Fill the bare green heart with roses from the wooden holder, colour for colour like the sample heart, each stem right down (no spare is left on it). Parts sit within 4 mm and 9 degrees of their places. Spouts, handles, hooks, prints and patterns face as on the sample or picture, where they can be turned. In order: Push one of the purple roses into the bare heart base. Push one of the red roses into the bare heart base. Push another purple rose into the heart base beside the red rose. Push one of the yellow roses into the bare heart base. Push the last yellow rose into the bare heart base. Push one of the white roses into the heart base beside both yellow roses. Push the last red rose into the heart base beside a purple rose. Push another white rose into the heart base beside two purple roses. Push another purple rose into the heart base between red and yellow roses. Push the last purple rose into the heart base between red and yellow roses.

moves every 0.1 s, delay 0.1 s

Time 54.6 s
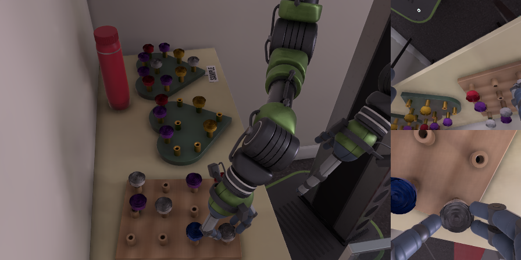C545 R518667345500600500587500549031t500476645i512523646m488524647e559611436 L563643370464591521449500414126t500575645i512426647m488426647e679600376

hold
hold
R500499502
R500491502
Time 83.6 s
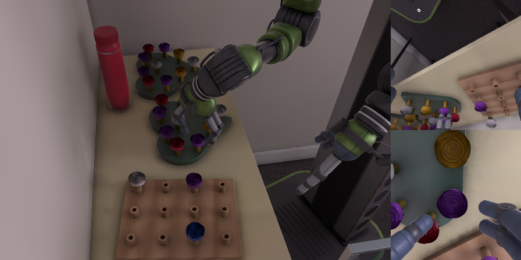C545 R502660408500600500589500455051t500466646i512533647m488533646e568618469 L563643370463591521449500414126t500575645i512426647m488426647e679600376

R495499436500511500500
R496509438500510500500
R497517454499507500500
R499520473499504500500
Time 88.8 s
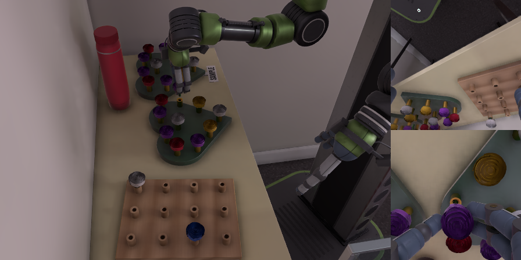C545 R489660458500600500533500405025t500479645i512521647m488521646e574618472 L563643370464591521449500414126t500575645i512426647m488426647e679600376

R501514501
R500518501
R501520501
R501519501
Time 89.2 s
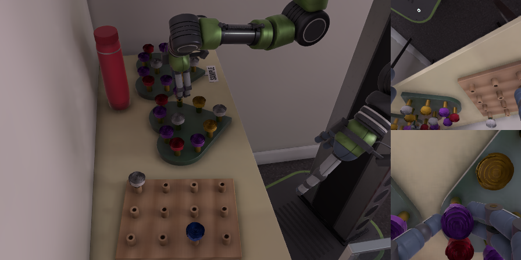C545 R489665458500600500533500405025t500479645i512520647m488521646e575618473 L563643370464591521449500414126t500575645i512426647m488426647e679600376

R501513501
hold
hold
hold
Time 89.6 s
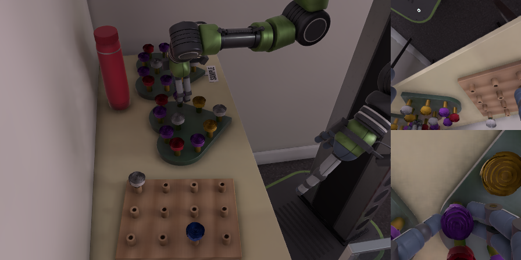C545 R489669458500600500533500405025t500479645i512520647m488521646e575618473 L563643370464591521449500414126t500575645i512426647m488426647e679600376

Rt500502500i500498499m500498500
Rt500501500i500499500m500500501
Rt500498500i500502500m500502500
Rt500497500i500503500m500503500
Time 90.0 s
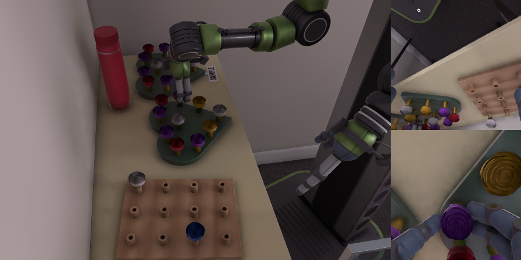C545 R489669458500600500533500405026t500478645i512521647m488522647e575618473 L563643370464591521449500414126t500575645i512426647m488426647e679600376

Rt500496500i500504500m500504500
R500500500t500492500i500509500m500508500
Rt500490500i500510500m500509500
hold
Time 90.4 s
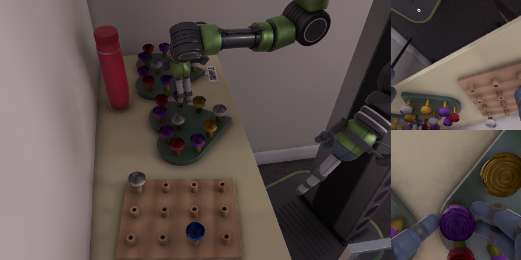C545 R489670458500600500533500405038t500472645i512527647m488527646e575618473 L563643370464591521449500414126t500575645i512426647m488426647e679600376

Ri500505500
Rm500502500
R500494500
R500485500
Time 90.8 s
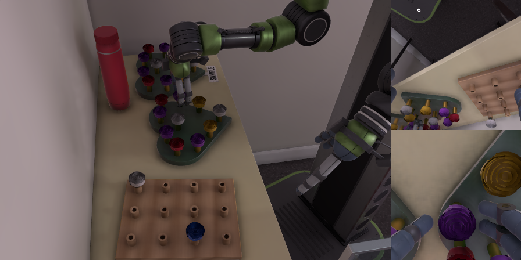C545 R489669458500600500533500405050t500466645i512533647m488533646e575618473 L563643370464591521449500414126t500575645i512426647m488426647e679600376

R501472501
R502459502
R506451508
R511450518
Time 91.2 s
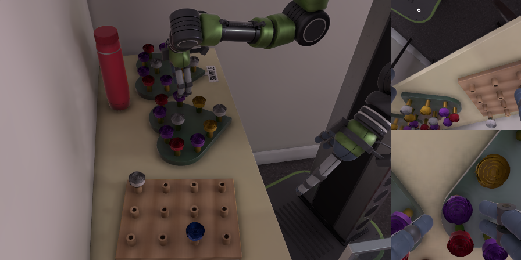C545 R489659459499600500533500405050t500466645i512533647m488533646e575618473 L563643370464591521449500414126t500575645i512426647m488426647e679600376

R517456529
R523463537
R526470542
R528476545
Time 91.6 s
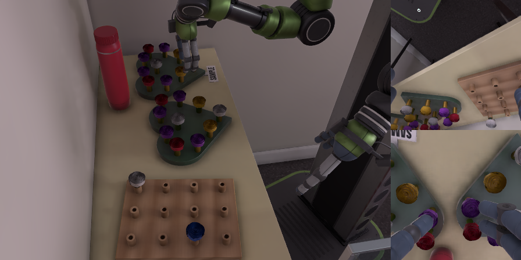C545 R496643471499600500533500405050t500466645i512533647m488533646e581617473 L563643370464591521449500414126t500575645i512426647m488426647e679600376

R525482541
R520487533
R514491522
hold
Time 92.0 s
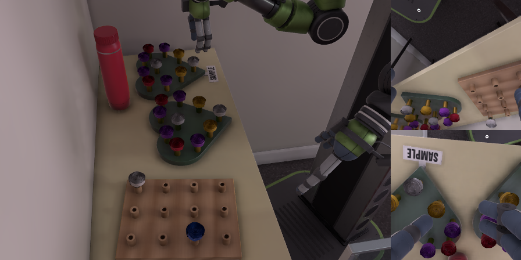C545 R503638482500600500533500405050t500466645i512533647m488533646e587616472 L564643370463591521449500414126t500575645i512426647m488426647e679600376

R503498504
hold
hold
hold
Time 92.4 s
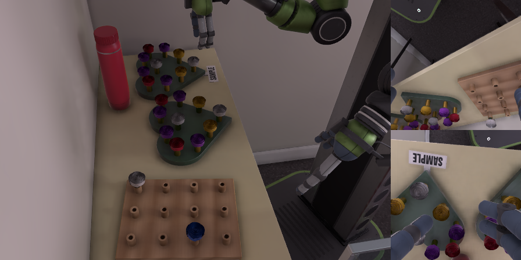C545 R505637484500600500533500405050t500466645i512533647m488533646e589616472 L563643370464591521449500414126t500575645i512426647m488426647e679600376

hold
hold
hold
hold
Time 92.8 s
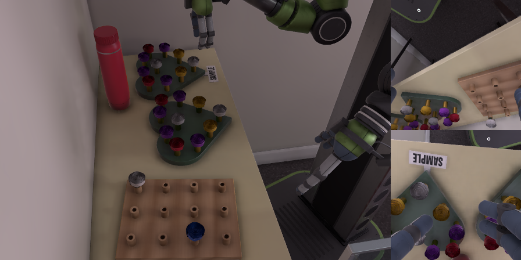C545 R505637484500600500533500405050t500466645i512533647m488533646e589616472 L563643370463591521449500414126t500575645i512426647m488426647e679600376

hold
hold
hold
hold
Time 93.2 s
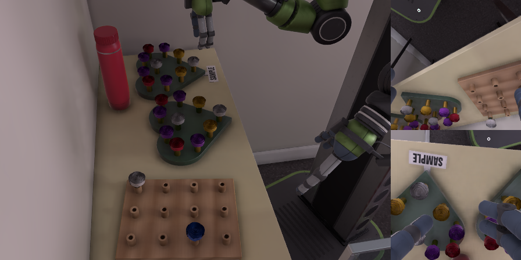C545 R505637484500600500533500405050t500466645i512533647m488533646e589616472 L563643370463591521449500414126t500575645i512426647m488426647e679600376

done
